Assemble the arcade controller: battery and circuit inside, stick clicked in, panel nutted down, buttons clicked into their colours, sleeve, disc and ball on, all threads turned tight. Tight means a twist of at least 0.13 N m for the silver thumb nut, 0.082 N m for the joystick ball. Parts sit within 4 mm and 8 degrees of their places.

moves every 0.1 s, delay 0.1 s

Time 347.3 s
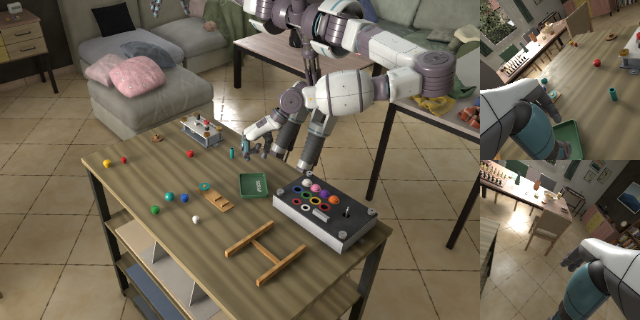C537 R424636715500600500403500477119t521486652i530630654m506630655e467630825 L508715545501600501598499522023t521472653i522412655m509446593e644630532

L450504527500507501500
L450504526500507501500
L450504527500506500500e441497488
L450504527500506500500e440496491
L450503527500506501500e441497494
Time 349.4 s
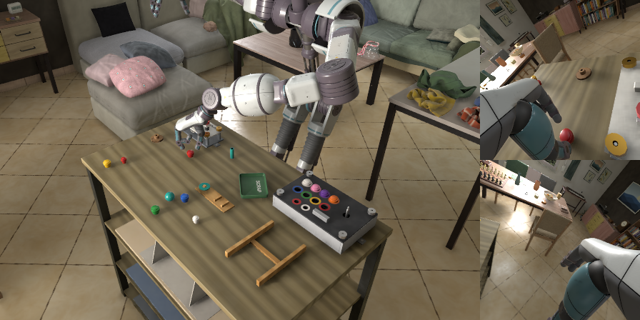C537 R424636715500600500403500477119t521486652i530630654m506630655e467630825 L449728579500600501600500498023t521472653i522412655m509446593e573635529

L500505499
L500506499
L499506500500499500500
L499506500
L500506500
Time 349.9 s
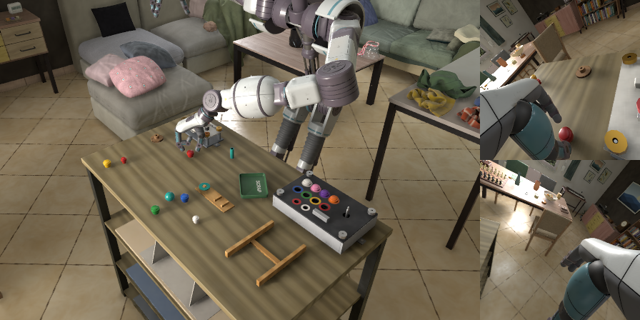C537 R424636715500600500403500477119t521486652i530630654m506630655e467630825 L449731579500600500600500498023t521472653i522412655m509446593e573637529

L500506500
L500507500
L500506500
L500504500
hold
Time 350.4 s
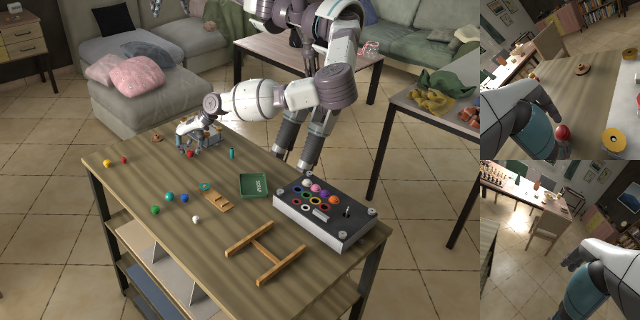C537 R424636715500600500403500477119t521486652i530630654m506630655e467630825 L449734579500600500600500498023t521472653i522412655m509446593e573639529

hold
Li500501500
L500500500500501500500t500496500i500504500
Lt500495500i500505500
Li500505500
Lt500496500i501505500
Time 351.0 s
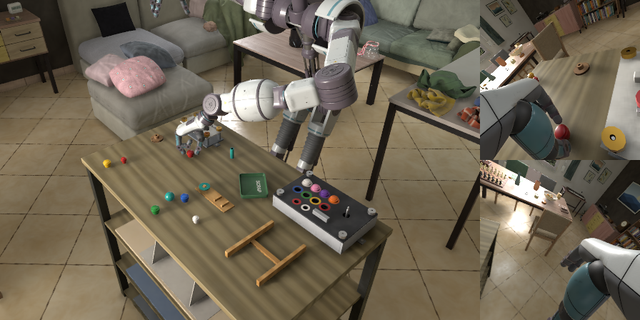C537 R424636715500600500403500477119t521486652i530630654m506630655e467630825 L449734579499600500600501498017t521468653i523416655m509446593e572639529

Lt500497500i501505500
Lt500496500i501505500
Lt500499500i500502500
Lt500496499i500505499m500500498
L501495500t501492498i501509497m500501496
L501486500t501490498i501510497
